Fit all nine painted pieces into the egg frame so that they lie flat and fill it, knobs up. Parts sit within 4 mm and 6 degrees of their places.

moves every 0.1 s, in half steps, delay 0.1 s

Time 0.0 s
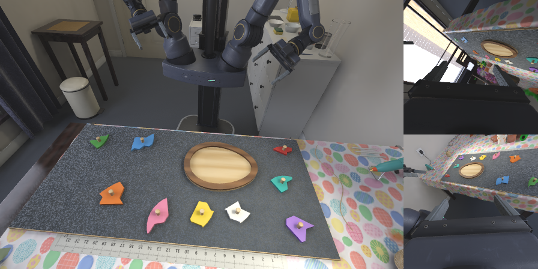C545 R451578460548551428412525459110e460499551 L561590426421547461559543432110e585498488

hold
B503502501
B512506505
R500500498 L500500498 B525512510
B537518514
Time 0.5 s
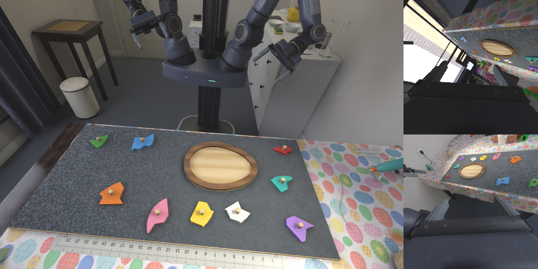C545 R453578455548551429413525458110e460499545 L563590422422547460560542433110e587498484

B547523518
R502500496 B553526521
B557529523
B558529523
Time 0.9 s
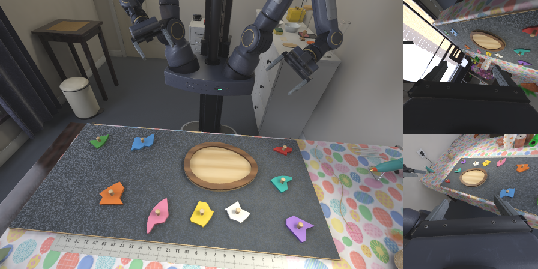C545 R463578429552551432415525453110e465499520 L574590402424547456564543436110e594499466

B559529523
L500500500 B554527522
B546523518
B536518515
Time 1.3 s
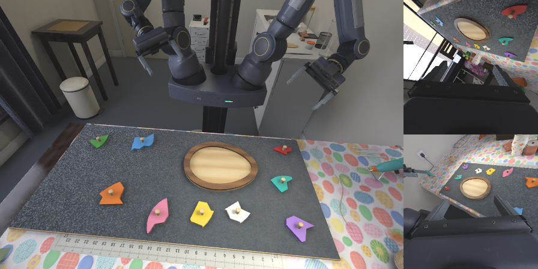C545 R475578401557551436418525448110e471499493 L588591381427547451568543440110e604498447

B524512509
B511506505
hold
hold
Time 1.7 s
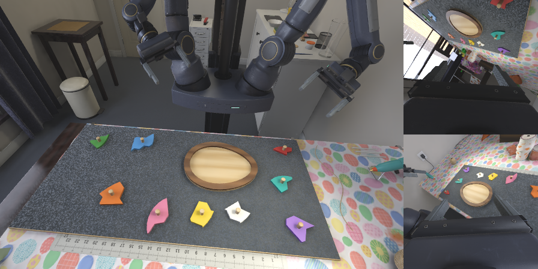C545 R479578394558551436419525447110e473499485 L592590376428547450569543441110e607498442

hold
hold
hold
hold
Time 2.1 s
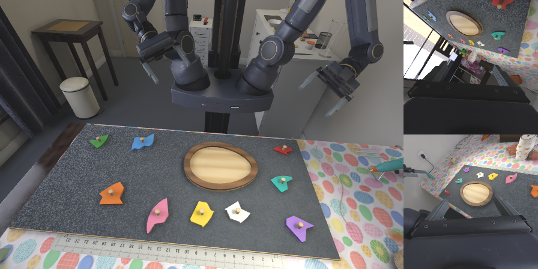C545 R478578394558551436419525447110e473499485 L592590376428547450569543441110e607498442

hold
R482500502500506500500 L493508509504506498460
R461500504500514500500 L484520518511514495460
R433500505500524500500 L475536530519524490460
R409498507500534500500 L467548543525532487460
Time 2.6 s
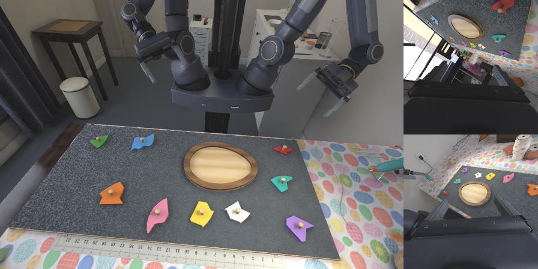C545 R473578395554551433416525452110e475499485 L590593379426551457566544439100e608499440

R389500507500542500500 L464558553530538481460
R376500510500548500500 L468564557531544475460
R364500510500552500500 L478566558529548469460
R366500511500550500500 L493560554526546466500
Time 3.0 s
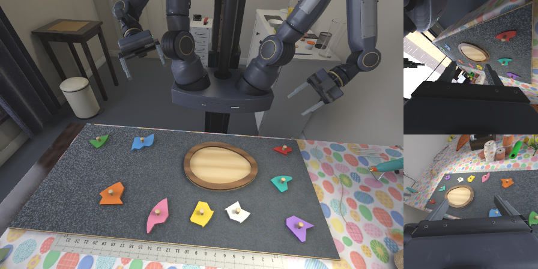C545 R450578396531551420405525480110e477497481 L583606390427568491554549432053e610501434

R366500511500550500500 L503550547520546464500
R364500510500550500500 L512544539516548461500
R376500510502546500500 L521528528510548459500
R393500509502542502500 L528514517504546458500
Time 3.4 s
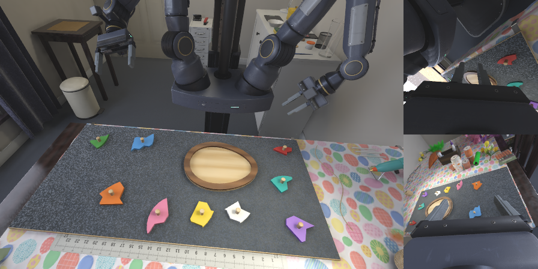C545 R423578398502551414404525513110e472496476 L584616399449583522542546422030e610502429

R419498508500532502500 L532506501498546460500
R447500505500520500500 L531506489494548461500
R474498503500510500500 L529510475490550463500
R492500501 L524512462486550464500
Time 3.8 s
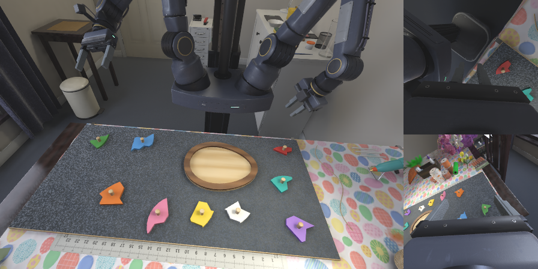C545 R408578400485552416409525532110e469495473 L590618398484594532525535410030e607501426

L515516451481550466500
L504520440477550470500
L491526433474550475500
L481528430474552479500
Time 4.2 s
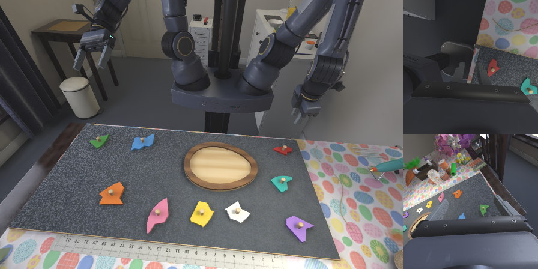C545 R407578400484552416409525533110e469495473 L593621387515597518497519402030e603502418

L471530431475550485500
L468526438477544490500
L472520455481532494500
R500498502 L481512472486522499500
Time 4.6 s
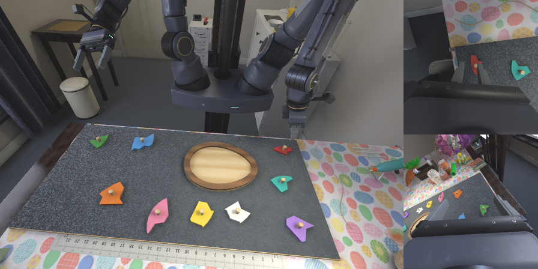C545 R407578400484552416409525533110e469495473 L587627373527596494466504406030e596504408

L489506487
L498502496498504500500
hold
L502498502
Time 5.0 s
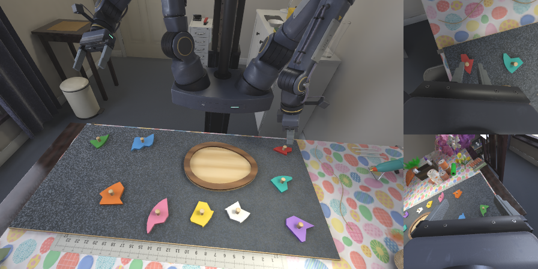C545 R407578400484552416409525532110e469495473 L585629370527596488459501409030e595505407

hold
hold
R502498502
L502498504
hold
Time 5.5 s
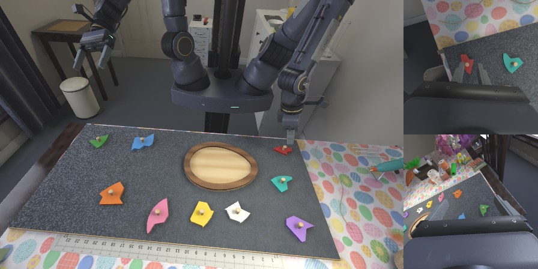C545 R407578400484552416409525532110e469495473 L585629371527596488459501409030e595505407

hold
hold
L502510504
L501524506
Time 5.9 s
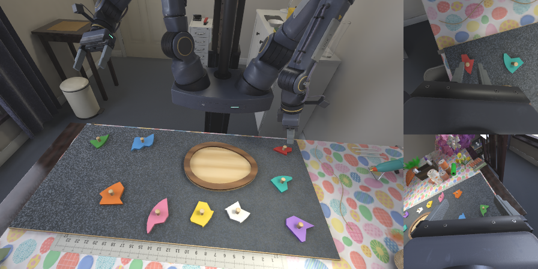C545 R407578400484552416409525532110e469495473 L585629371527596488459500409030e595505407

L503540510
L501546510e484524456
L501548510e485526454
L501542508
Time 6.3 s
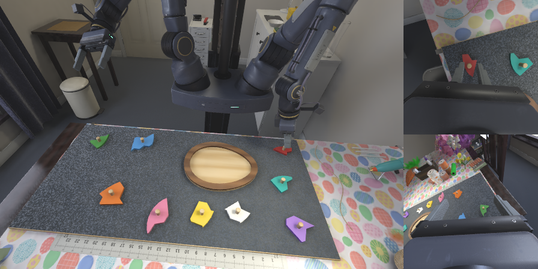C545 R407578400484552416409525532110e469495473 L585638373527596489459501409030e592509398

L501536506
L500526504
L500514502
hold
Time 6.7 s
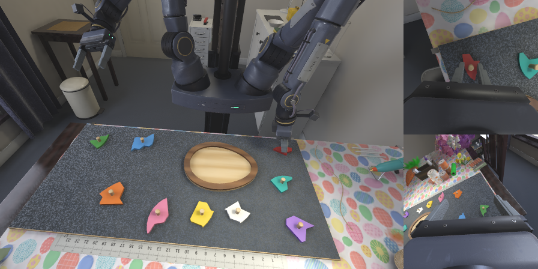C545 R407578400484552416409525532110e469495473 L585644374527596489459501409030e589513393

hold
L502500500500500500470
hold
hold
L500498502
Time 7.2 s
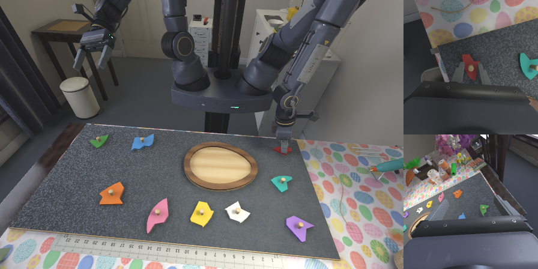C545 R407578400484552416409525532110e469495473 L585644373527596489459501409020e589513392

hold
hold
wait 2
L500482500
L498462500498504500500
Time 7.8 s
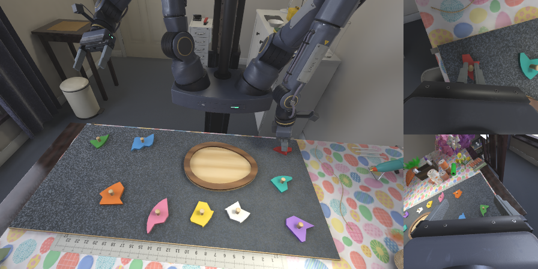C545 R407578400484552416409525532110e469496473 L585644373527596489459501409012e589512393

L487440493498522502500
L475434485500540500500
L466448476500554500500
L461466472500562500500
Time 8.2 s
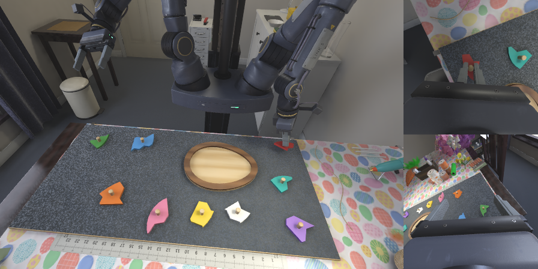C545 R407578400484552416409525532110e469495473 L582632371524596483443500418012e594505405

L459482470500566500500
L459492472500566500500
L459498472500568500500
L459500472500568500500
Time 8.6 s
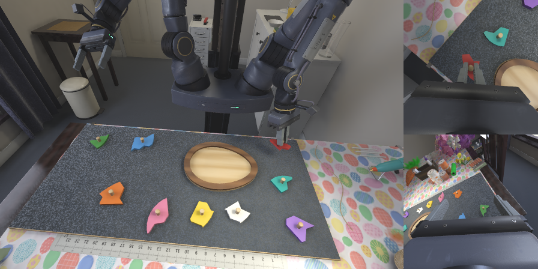C545 R407578400484552416409525532110e469495473 L573629365514596474412500452012e595505406

L459500472500566500500
L459500472500566500500
L458500474500566500500
L459500472500568500500
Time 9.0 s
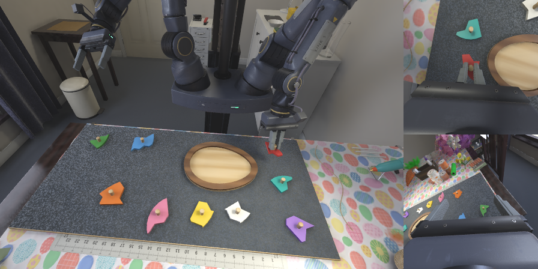C545 R407578400484552416409525532110e469495473 L565629359501596471400500498012e597507403

L460500474500566500500
L460500474500566502500
L460498474498566502500
L459500472498566500500e544542466
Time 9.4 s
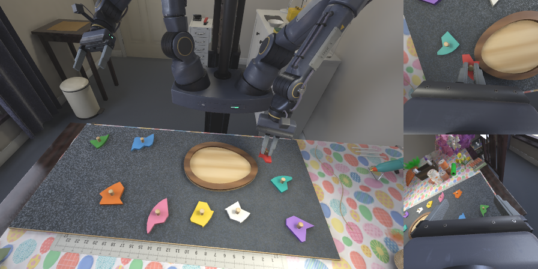C545 R407578400484552416409525532110e469495473 L556629353487596474410500544012e603513398

L457502471500568500500
L457506471500566500500
L455508471500562500500
L455510471498556500500
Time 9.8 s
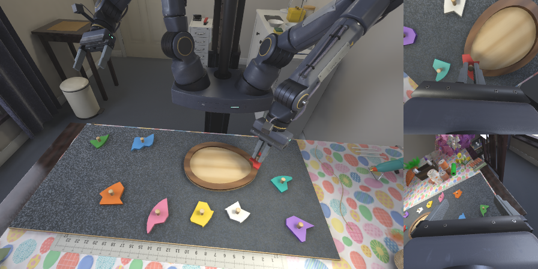C545 R407578400484552416409525532110e469495473 L547630347477596483439500579012e610524389

L460514476498542500500
L470516481498526500500
L481510490
L494504497500504500500
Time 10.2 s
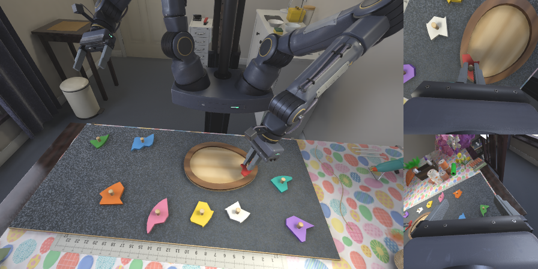C545 R407578400484552416409525532110e469495473 L540634342473596489462500593012e609532382

hold
hold
L499488506500502500500
L499482510500504500500
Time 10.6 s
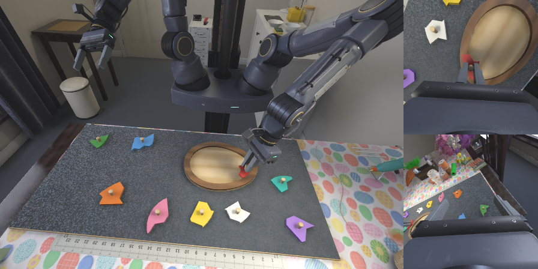C545 R407578400484552416409525532110e469495473 L539634342473596489463500593012e609532383

L500494516500508500500
L500510520500510500500
L501512514
hold
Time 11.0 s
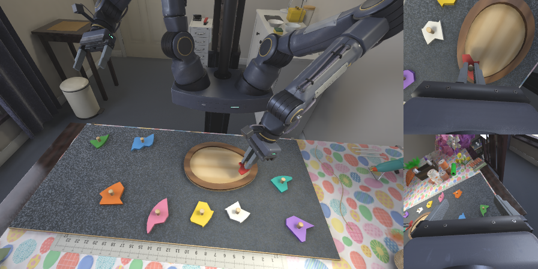C545 R407578400484552416409525532110e469495473 L539634345472596491468500595012e610531383

hold
hold
L500508502498500502500
L498518504
L500524504
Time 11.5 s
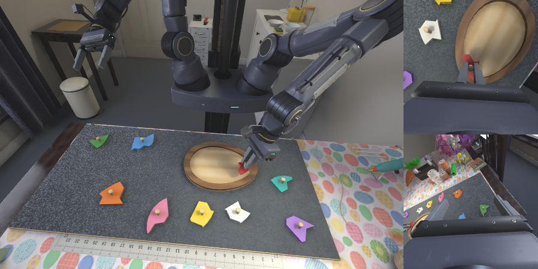C545 R407578400484552416409525532110e469495473 L539635345472595490468500595012e610532382

L500522502
L500518502
L500514502
L502510500
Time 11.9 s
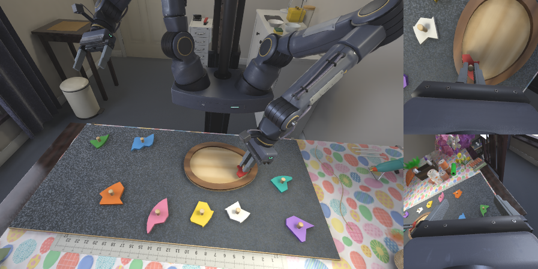C545 R407578400484552416409525532110e469495473 L539639345472595490468500595012e609534380

L502508500
L502506500
L504506498
L504504498
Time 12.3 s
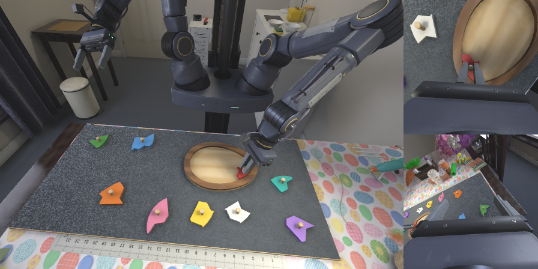C545 R407578400484552416409525532110e469495473 L539641345472595490468500595012e608535380

L504504500
hold
L502500500
hold
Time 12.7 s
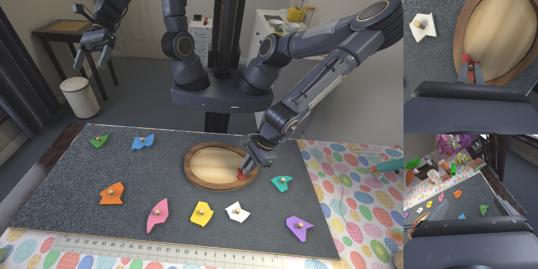C545 R407578400484552416409525532110e469495473 L540642345472595490468500595012e609535380

hold
L502498500500500500517
hold
hold
hold
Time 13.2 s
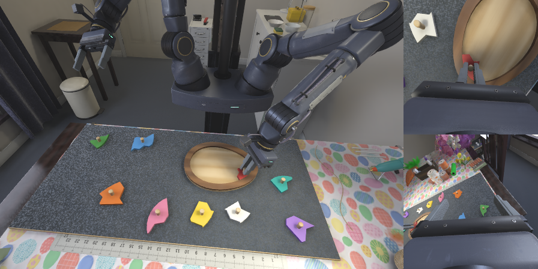C545 R407578400484552416409525532110e469495473 L540642345472595490468500595015e609536380

hold
hold
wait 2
L498482502
L494462499
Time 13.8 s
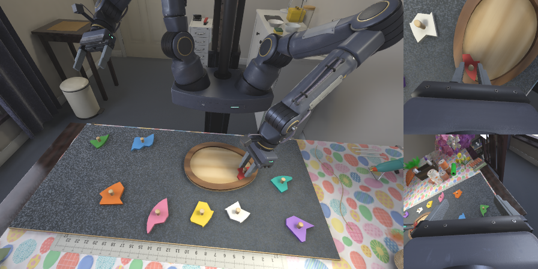C545 R407578400484552416409525532110e469495473 L540642344472595490468500595029e609535380

L477440490498496500500e497480512
L456432477498494500500e481482504
L427448462500490502500
L410474455500488504500
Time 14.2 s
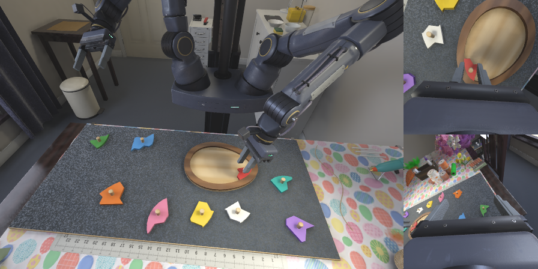C545 R407578400484552416409525532110e469495473 L534630341472595489465501594029e605532380

L401492450500488504500
L399498448498488504500
L399500448498486504500
L399500447498486504500
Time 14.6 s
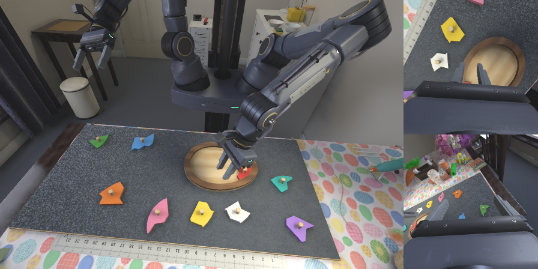C545 R407578400484552416409525532110e470495473 L513629330471595486457500590029e588537372

L401500448498486504500
L403500448498486504500e412546477
L401500448498486504500
L399502447496486504500
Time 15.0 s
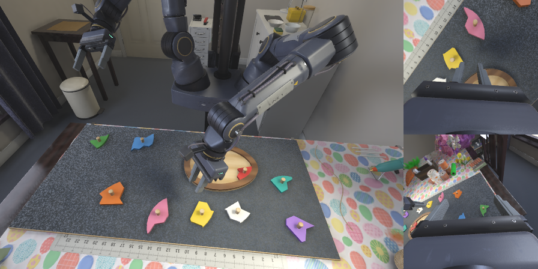C545 R407578400484552416409525533110e470496473 L493629319470594482448500586029e569546368

L405500450496488504500
L412500453498488504500
L431500463498490504500
L454500475498494502500
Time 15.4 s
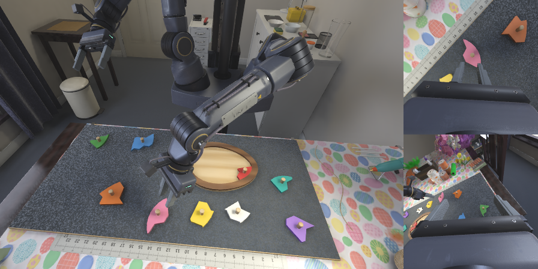C545 R407578400484552416409525533110e470496473 L473630309470593479441499581029e549557368

L479496486
hold
hold
hold
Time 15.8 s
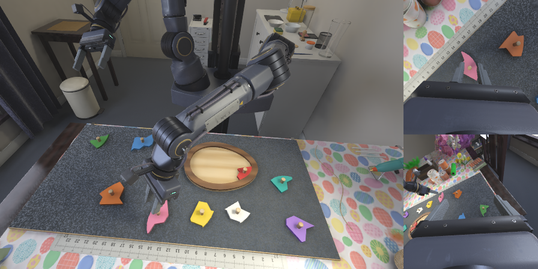C545 R407578400484552416409525532110e470496473 L468630307470593478440500580029e545560369

hold
hold
L504498500
hold
hold
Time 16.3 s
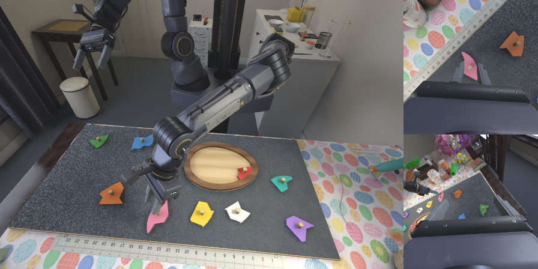C545 R407578400484552416409525532110e470496473 L469630306470593477440500580029e545560369

hold
L504514504
L508534505
L510550505
L508552505
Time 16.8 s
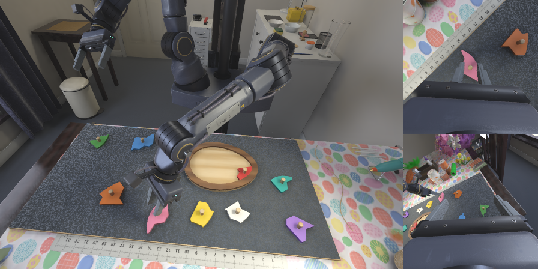C545 R407578400484552416409525532110e470496473 L470636307470593477440500580029e546562368

L505546507
L504536504
L504520502
hold
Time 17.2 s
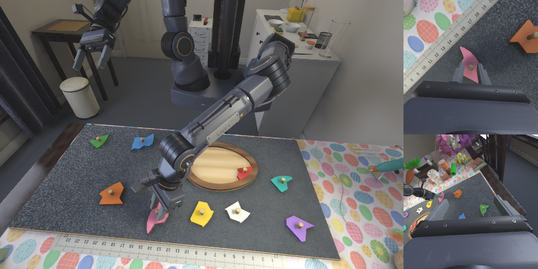C545 R407578400484552416409525532110e470496473 L470644307470593478440500580029e546566368

hold
L502496502500500500470
hold
hold
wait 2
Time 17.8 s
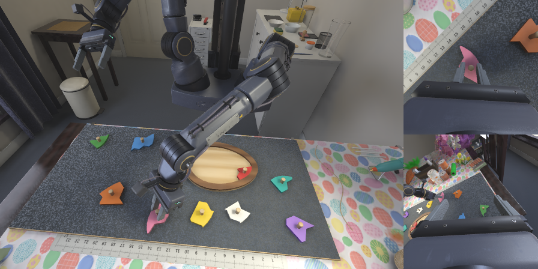C545 R407578400484552416409525532110e470496473 L470644307470593478440500580013e546566368

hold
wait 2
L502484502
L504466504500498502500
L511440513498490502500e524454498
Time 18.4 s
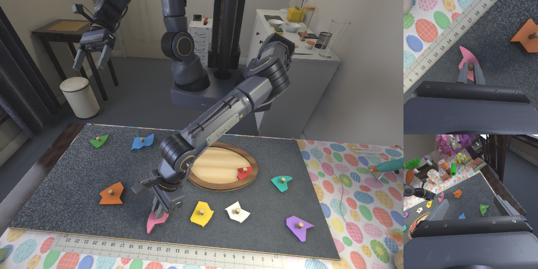C545 R407578400484552416409525532110e470496473 L470642307470593477439500580012e547564368

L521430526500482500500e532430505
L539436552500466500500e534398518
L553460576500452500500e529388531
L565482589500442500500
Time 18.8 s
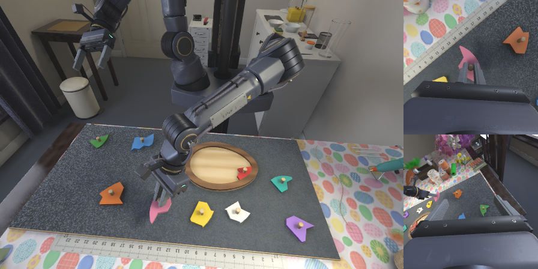C545 R407578400484552416409525532110e469495473 L476630315474592472426500568014e554545371

L569496589502440500500
R502498502 L571504590502438500500
L569506589502440498500
L564510585502448498500
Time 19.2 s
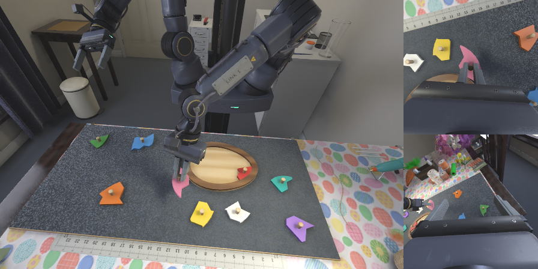C545 R407578400484552416409525532110e469495473 L489629332488592464405500532012e553526383

L557516576500458500500
L541518556500474500500
L528518539500484500500
L514510518e498500500
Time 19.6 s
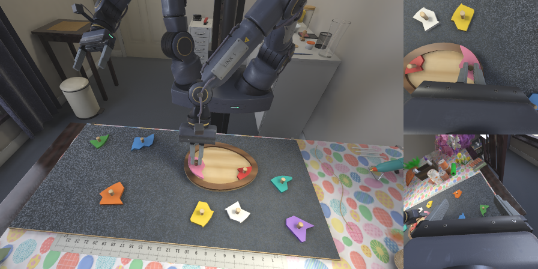C545 R407578400484552416409525532110e469495473 L500632346498592462400500506012e549520391

L505504507e505504494
Le505504494
hold
hold
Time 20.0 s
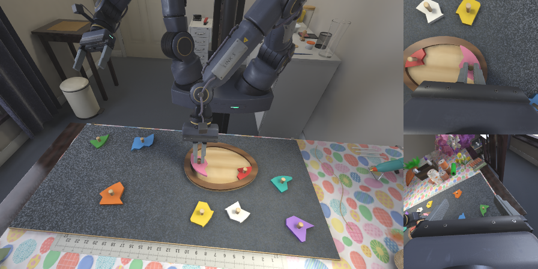C545 R407578400484552416409525532110e469495473 L501634347498592462400500504012e549520390

hold
hold
L500500502
hold
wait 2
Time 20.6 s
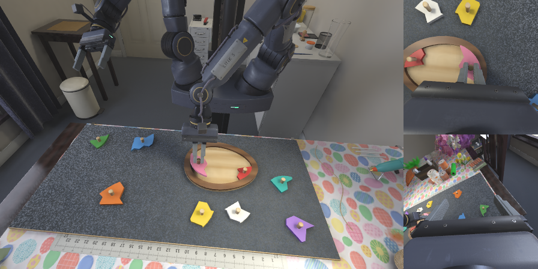C545 R407578400484552416409525532110e469495473 L500634347498592462400500505012e549521390

L504508502506500499500
L506520503510498499500
L506524503510498499500
L504522502
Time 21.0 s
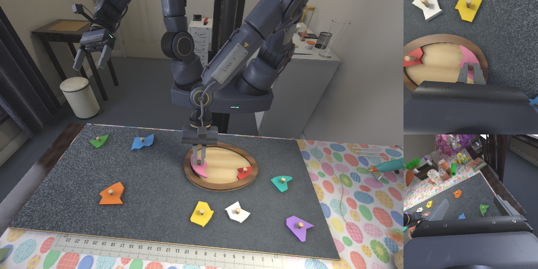C545 R407578400484552416409525532110e469495473 L501637348499594467400501504012e550523387

L502518500
L502514500
L498508500
L496506502
